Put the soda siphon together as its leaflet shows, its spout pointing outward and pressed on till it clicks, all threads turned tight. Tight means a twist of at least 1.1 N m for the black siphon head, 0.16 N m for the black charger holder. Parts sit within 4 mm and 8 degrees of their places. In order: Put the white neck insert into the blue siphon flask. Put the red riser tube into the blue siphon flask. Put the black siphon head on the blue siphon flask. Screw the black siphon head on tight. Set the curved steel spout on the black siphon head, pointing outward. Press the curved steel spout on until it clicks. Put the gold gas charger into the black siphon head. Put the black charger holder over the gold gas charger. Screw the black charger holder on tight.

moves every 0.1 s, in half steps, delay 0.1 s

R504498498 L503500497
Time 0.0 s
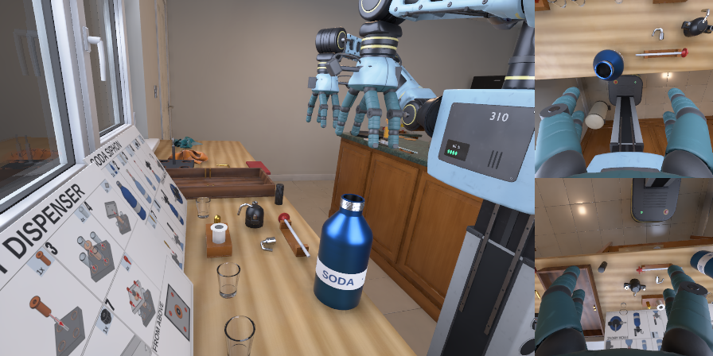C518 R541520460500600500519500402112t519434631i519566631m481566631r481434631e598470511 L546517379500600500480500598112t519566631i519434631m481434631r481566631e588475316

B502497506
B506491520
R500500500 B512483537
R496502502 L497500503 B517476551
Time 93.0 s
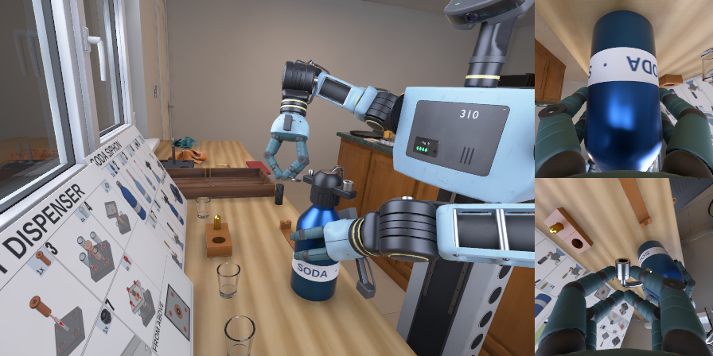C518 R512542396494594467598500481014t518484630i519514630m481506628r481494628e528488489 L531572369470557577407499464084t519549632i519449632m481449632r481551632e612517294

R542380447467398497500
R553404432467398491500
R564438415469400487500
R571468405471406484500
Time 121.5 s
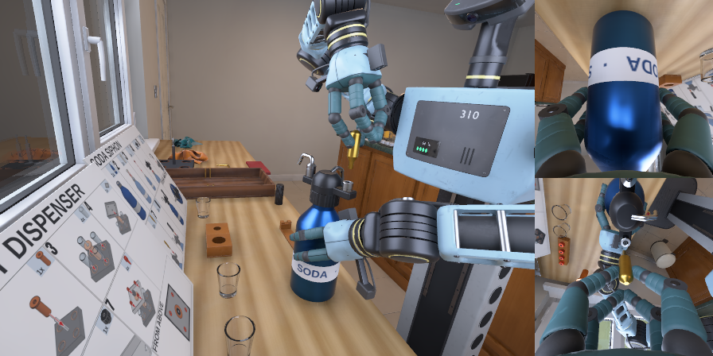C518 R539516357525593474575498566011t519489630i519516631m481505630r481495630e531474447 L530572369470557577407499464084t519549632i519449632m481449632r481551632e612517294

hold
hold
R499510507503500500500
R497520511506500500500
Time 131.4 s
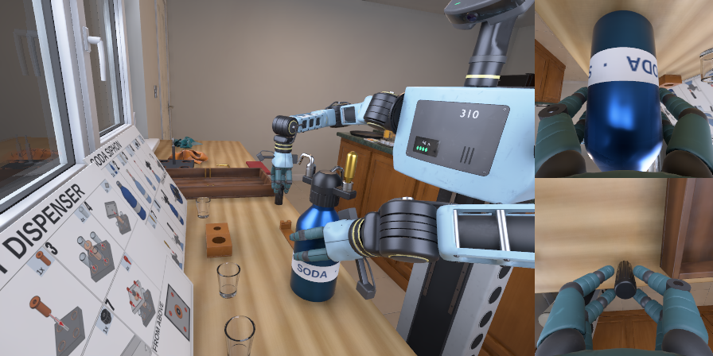C518 R515583479500600500481500598022t519481631i519519631m481519631r481481631e573520529 L530572369470557577407499464084t519549632i519449632m481449632r481551632e612517294

Rt500504500i500496500m500496500r500504500
Rt500504500i500496500m500496500r500504500
Rt500505500i500496500m500496500r500504500
Rt500504500i500496500m500496500r500504500
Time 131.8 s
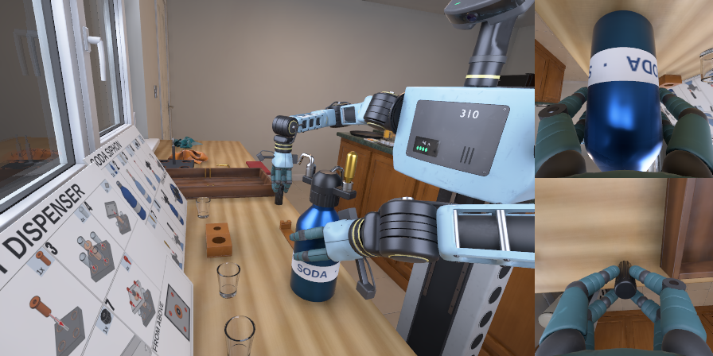C518 R515583479500600500481500598011t519488631i519514631m481514631r481486631e573520529 L530572369470557577407499464084t519549632i519449632m481449632r481551632e612517294

Rt500504500i500496500m500496500r500504500
Ri500496500m500501500r500504500
Rt500499500i500495500m500501500r500504500
Ri500495500r500505500
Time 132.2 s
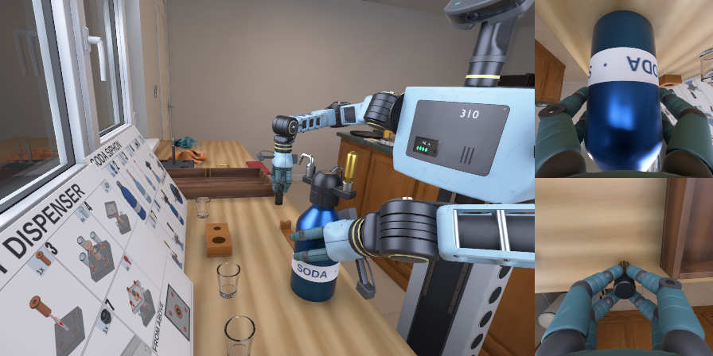C518 R515583479500600500481500598003t519492631i519511631m481511631r481490631e573520529 L530572369470557577407499464084t519549632i519449632m481449632r481551632e612517294

Ri500494500r500505500
Rt500503499i500496498m500496498r500503498
Rt500507498i500492496m500491497r500508496
Rt500510496i500488493m500487494r500512493
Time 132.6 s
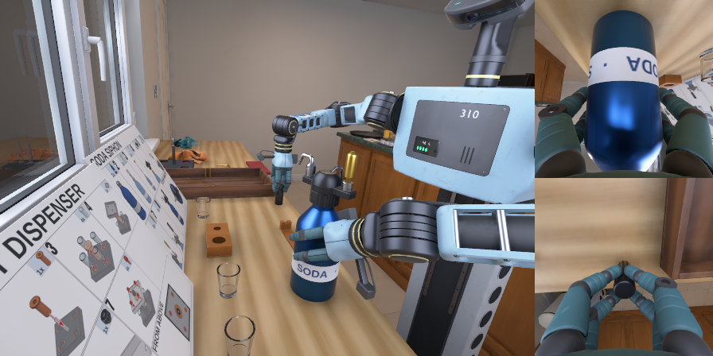C518 R515583479500600500481500598002t519490631i519508632m481512631r481492632e573520529 L530572369470557577407499464084t519549632i519449632m481449632r481551632e612517294

Rm500487495
Ri500488494r500512494
hold
hold
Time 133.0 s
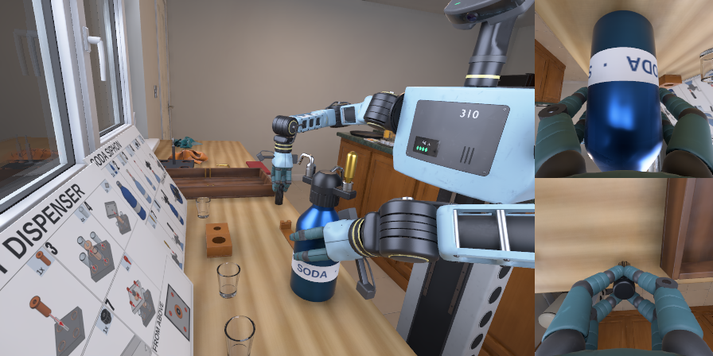C518 R515583479500600500481500598000t519494630i519507630m481508630r481494630e573520529 L530572369470557577407499464084t519549632i519449632m481449632r481551632e612517294

R501490499
R501478496499498499500
R505458480499496499500
R509438462500492500500e482500496
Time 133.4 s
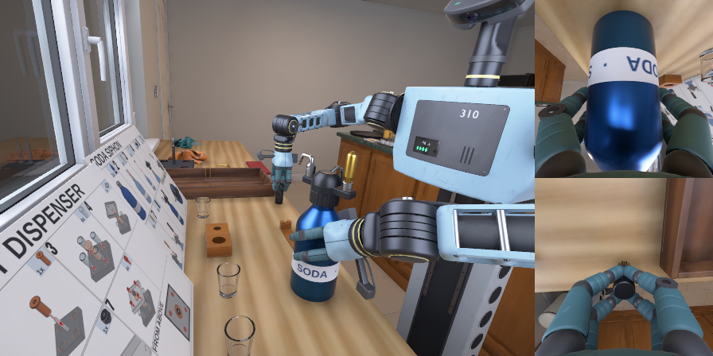C518 R515582479500600500480500598000t519494630i519506630m481508630r481494630e573520529 L530572369470557577407499464084t519549632i519449632m481449632r481551632e612517294

R514418433500488500500
R519404408500484500500
R523396392500480500500
R525392383500478500500
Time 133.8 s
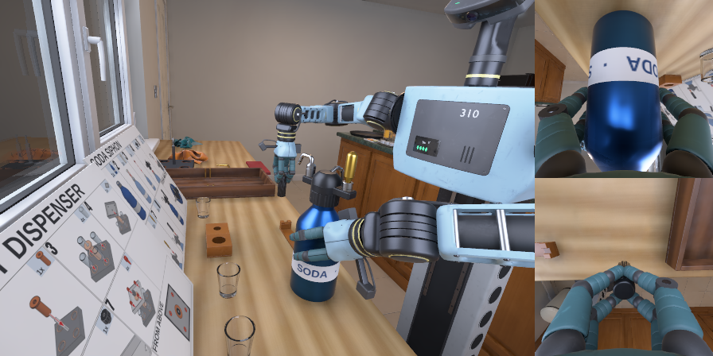C518 R516570470500600500475500597000t519494630i519506630m481508630r481494630e567518528 L530572369470557577407499464084t519549632i519449632m481449632r481551632e612517294

R526392379499478499500
R528392378499478499500
R528392378499478499500
R526390376499478499500
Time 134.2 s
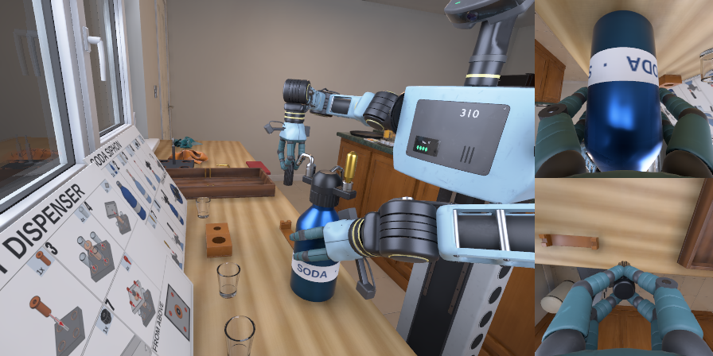C518 R520553451500600500463500593000t519494630i519506630m481508630r481494630e551508520 L530572369470557577407499464084t519549632i519449632m481449632r481551632e612517294

R526390376499478499500e422404402
R528390375499478499500e435402391
R528392375499478499500e449404385
R528390375499476499500e461408381
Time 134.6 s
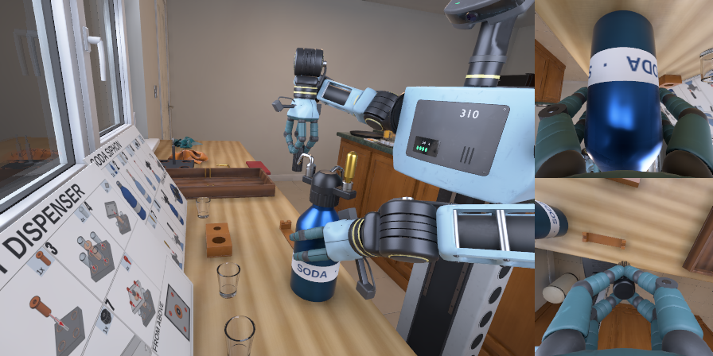C518 R524535432500600500452500588000t519494630i519506630m481508630r481494630e537493506 L530572369470557577407499464084t519549632i519449632m481449632r481551632e612517294

R528390375499478499500e473416378
R528390375497478500500e485422373
R528392375497478500500e497430370
R529396373497476500500e505436367
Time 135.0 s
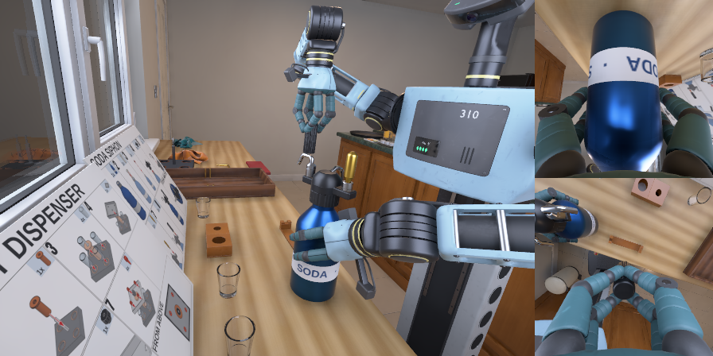C518 R527518412500600501442499581000t519494630i519506630m481508630r481494630e531478486 L530572369470557577407499464084t519549632i519449632m481449632r481551632e612517294

R529412368499476499500e513448361
R530430361499478499500e522458355
R533456352497478500500e528474348
R531476348497478500500e536488346
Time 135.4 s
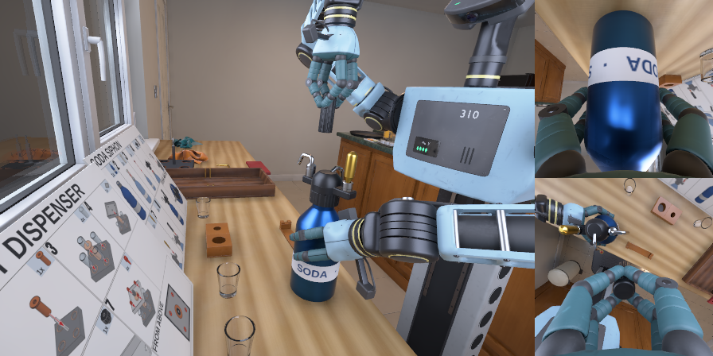C518 R531503391501600501432500573000t519494630i519506630m481508630r481494630e533469464 L530572369470557577407499464084t519549632i519449632m481449632r481551632e612517294

R530496358497480500500e537502359
R526510379497482500500e536510380
R519516416
R511518450
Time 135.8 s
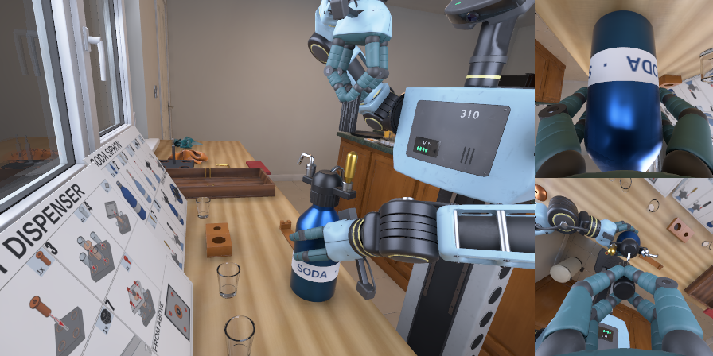C518 R536500368501600501424500565000t519494630i519506630m481508630r481494630e538468441 L530572369470557577407499464084t519549632i519449632m481449632r481551632e612517294

R504514476497496500500
R500508492497498500500
hold
hold
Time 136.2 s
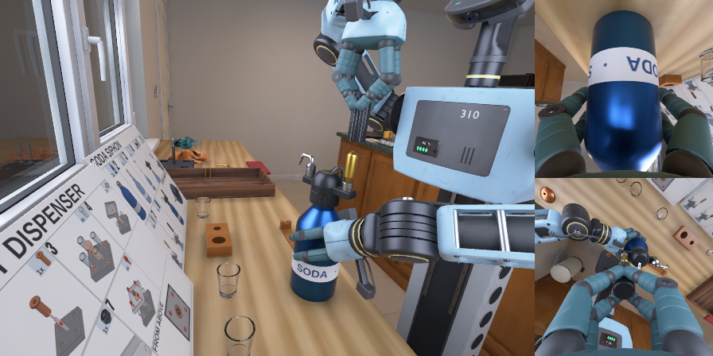C518 R537502361501600500422500562000t519494630i519506630m481508630r481494630e540469435 L530572369470557577407499464084t519549632i519449632m481449632r481551632e612517294

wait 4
R499500504
hold
hold
hold
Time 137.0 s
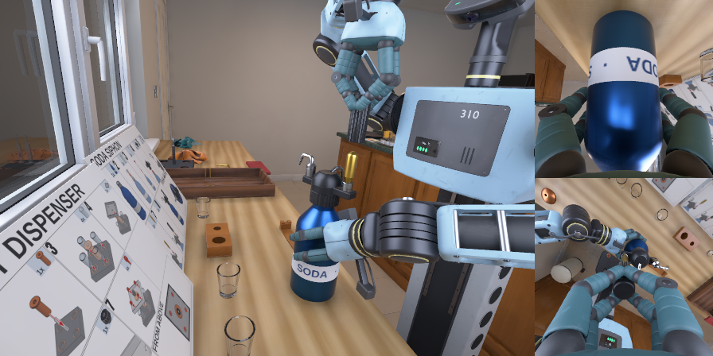C518 R537503361501600500422501562000t519494630i519506630m481508630r481494630e540469435 L530572369470557577407499464084t519549632i519449632m481449632r481551632e612517294

hold
R501502501
R501506501
R501512501
R500516503
R500524503
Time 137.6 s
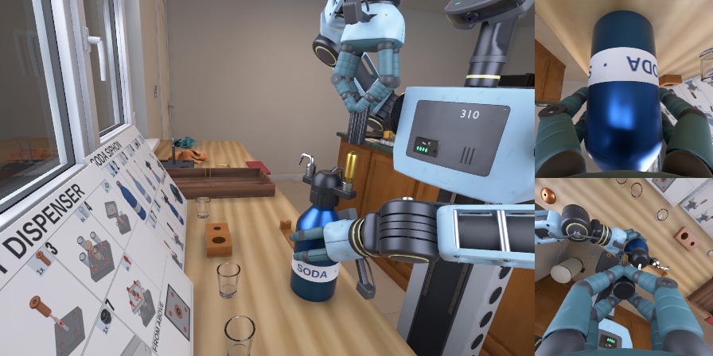C518 R537504361501600500422501562000t519494630i519506630m481508630r481494630e540469435 L530572369470557577407499464084t519549632i519449632m481449632r481551632e612517294

R500530503
R500534503
R501536501
R500540503
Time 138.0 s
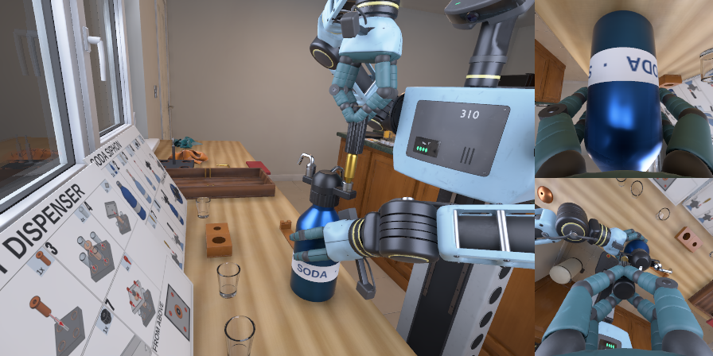C518 R537508361501600500422501562000t519494630i519506630m481508630r481494630e538471436 L530572369470557577407499464084t519549632i519449632m481449632r481551632e612517294

R500544503
R500548503
R501546501
R501540501
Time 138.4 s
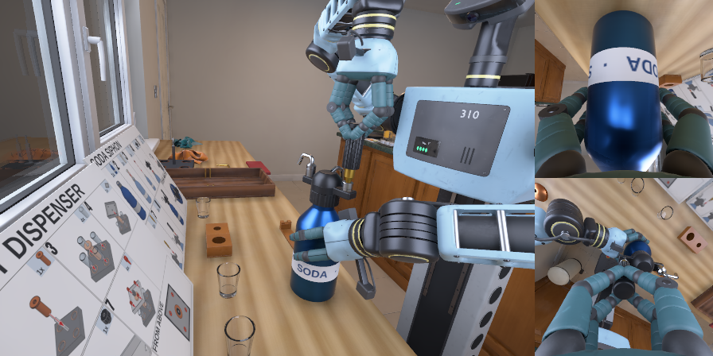C518 R537515361501600500422501562000t519494630i519506630m481508630r481494630e536473437 L530572369470557577407499464084t519549632i519449632m481449632r481551632e612517294

R500532503
R500524503
R500518503
hold
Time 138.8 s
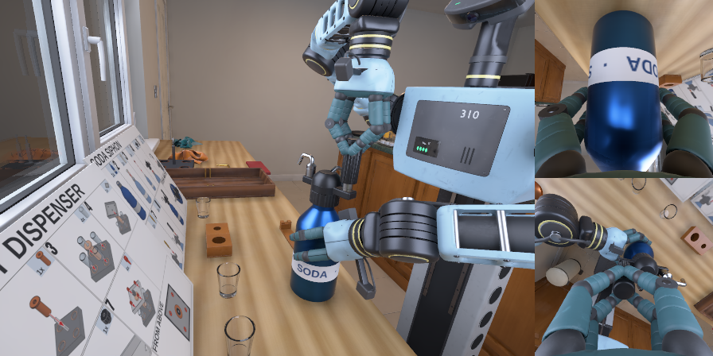C518 R537521361501600500422501562000t519494630i519506630m481508630r481494630e534475437 L530572369470557577407499464084t519549632i519449632m481449632r481551632e612517294

Li501564478m501571475r501436479
hold
hold
R500502503
R500502503500504500500
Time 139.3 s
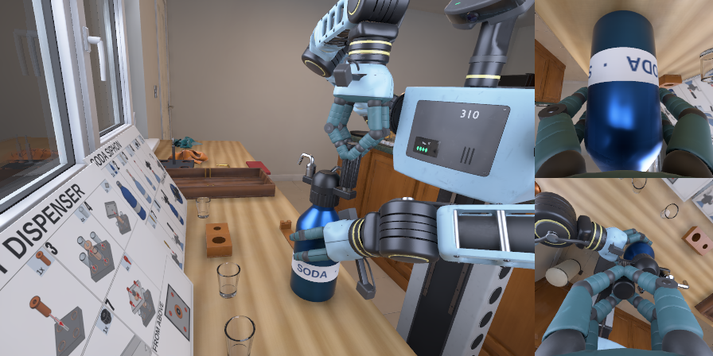C518 R537522361501600500422501562000t519494630i519506630m481508630r481494630e534476437 L530572369470557577407499464084t519549632i519449632m481449632r481551632e612517294

R501502501500522500500
R501502501500548500500e510486498
R501502501500582500500
R499500501500612500500
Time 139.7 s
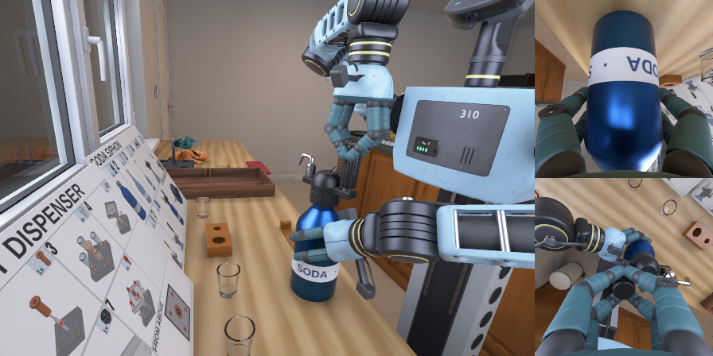C518 R537523361501600500429501570000t519494630i519506630m481508630r481494630e534475438 L530572369470557577407499464084t519549632i519449632m481449632r481551632e612517294

R499500501500632500500
R499500501500640500500 Li501564478m501571475r501436479
R500500500500644500500
R501500501500644500500e524472498
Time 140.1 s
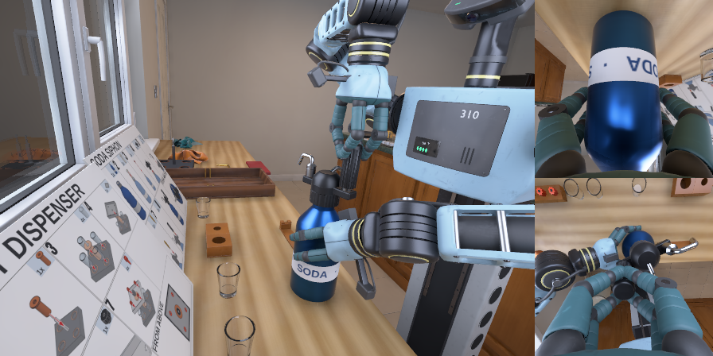C518 R537523361500600500487501599000t519496629i519505630m481508630r481494630e537471438 L530572369470557577407499464084t519549632i519449632m481449632r481551632e612517294

R501500501500644500500
R500500503500644500500
R500500503500646500500
R500500503500646500500e531472494
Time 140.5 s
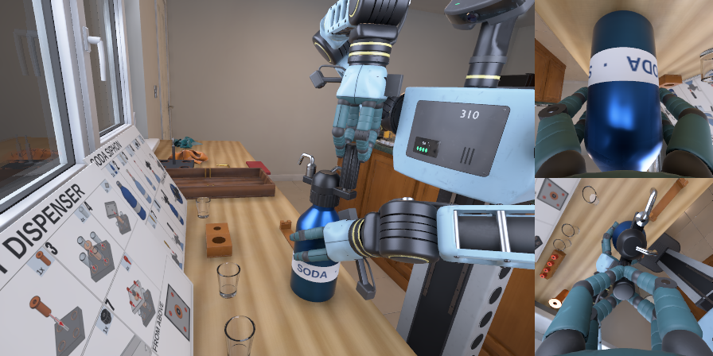C518 R537523361500600499562500578000t519496629i519505630m481508630r481494630e540467438 L530572369470557577407499464084t519549632i519449632m481449632r481551632e612517294

R500500503500646500500 Li501564478m501571475r501436479
R500500500500644500500 Li501564478m501571475r501436479
R499500501500644500500 Li501564478m501571475r501436479
R499500501500644500500 Li501564478m501571475r501436479
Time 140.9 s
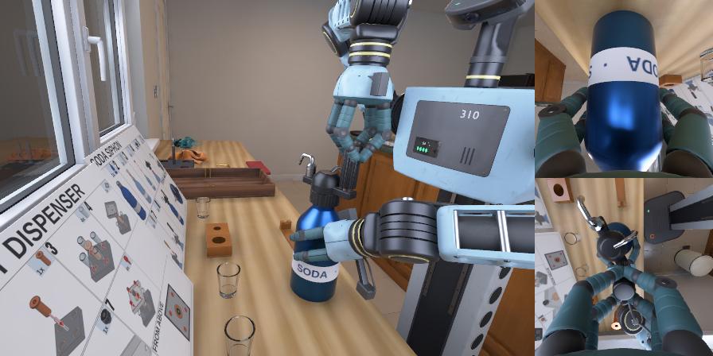C518 R537523361500600500600500508000t519496629i519505630m481508630r481494630e546462438 L530572369470557577407499464084t519549632i519449632m481449632r481551632e612517294

R500500503500644500500e541474486 Li501564478m501571475r501436479
R500500503500642500500 Li501564478m501571475r501436479
R500500503500622500500 Li501564478m501571475r501436479
R500500503500598500500 Li501564478m501571475r501436479
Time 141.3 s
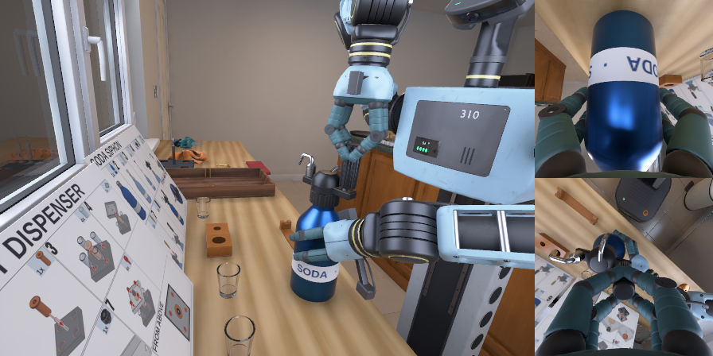C518 R537523361500600500575500434000t519496629i519505630m481508630r481494630e552458436 L530572369470557577407499464084t519549632i519449632m481449632r481551632e612517294

R500500503500562500500t499501499i500496497m500495497r500506497 Li501564478m501571475r501436479
Rt499493501i500505500m500503500r500496500 Li501564478m501571475r501436479
Rt499489502i500511501m500508501r500490501 Li501564478m501571475r501436479
Rt499489502i500512502m500509501r500489501 Li501564478m501571475r501436479
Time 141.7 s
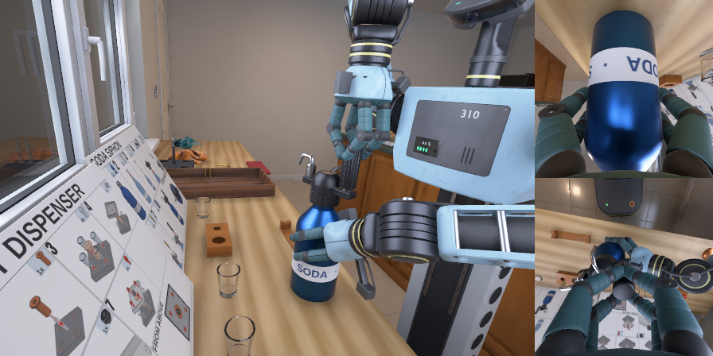C518 R537523361499600500541500409000t519494629i519506629m481508630r481494630e556456435 L530572369470557577407499464084t519549632i519449632m481449632r481551632e612517294

Rt499490501i500512502m500509501r500489501 Li501564478m501571475r501436479
Rt500496500m500504501r500494501 Li501564478m501571475r501436479
Rt500499500i500502500r500498500 Li501564478m501571475r501436479
Rt500501500i500499500r500501500 Li501564478m501571475r501436479
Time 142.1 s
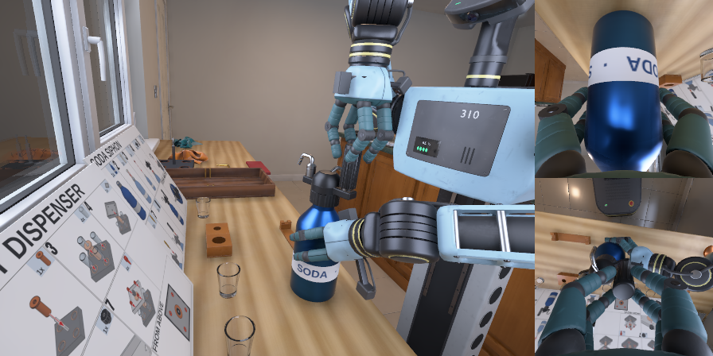C518 R537523361499600500540500408020t518482631i519518631m481517631r481482631e556456435 L530572369470557577407499464084t519549632i519449632m481449632r481551632e612517294

Rm500499500 Li501564478m501571475r501436479
R500500503500496500500 Li501564478m501571475r501436479
R500500503500478500500 Li501564478m501571475r501436479
R500500503499452499500 Li501564478m501571475r501436479
R500500503499418499500 Li501564478m501571475r501436479
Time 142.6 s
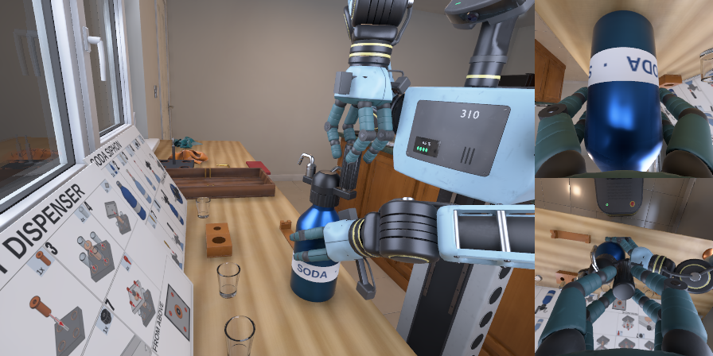C518 R537523361500600500545500411018t518483631i519517631m481517631r481483631e555456435 L530572369470557577407499464084t519549632i519449632m481449632r481551632e612517294

R500500503500388500500 Li501564478m501571475r501436479
R500498503500368500500 Li501564478m501571475r501436479
R500498503500360500500e463526504 Li501564478m501571475r501436479
R500500503500356500500 Li501564478m501571475r501436479
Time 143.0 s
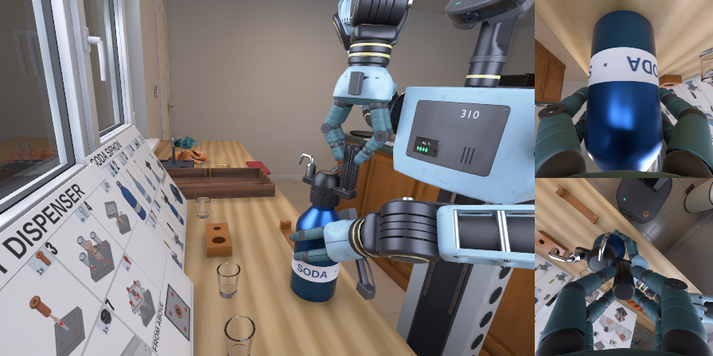C518 R537523361500600500588500453018t518483631i519517631m481517631r481483631e550459436 L530572369470557577407499464084t519549632i519449632m481449632r481551632e612517294

R501500501500356500500 Li501564478m501571475r501436479
R501500501500356500500 Li501564478m501571475r501436479
R500500503500356500500 Li501564478m501571475r501436479
R500500503500356500500e472528501 Li501564478m501571475r501436479
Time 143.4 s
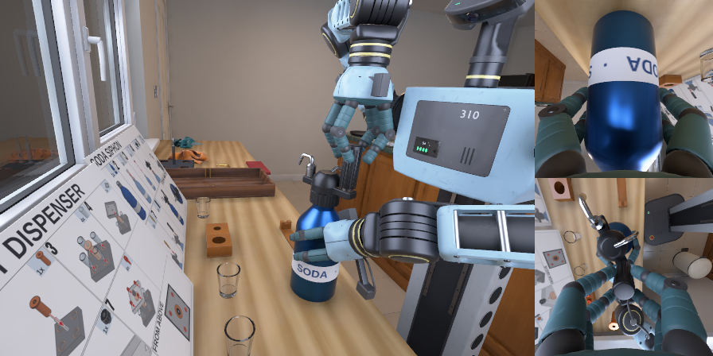C518 R537523361500600500595500531018t518483631i519517631m481517631r481483631e544463437 L530572369470557577407499464084t519549632i519449632m481449632r481551632e612517294

R499500501500354500500 Li501564478m501571475r501436479
R500500503500354500500 Li501564478m501571475r501436479
R500500503500354500500 Li501564478m501571475r501436479
R500498503499356499500 Li501564478m501571475r501436479
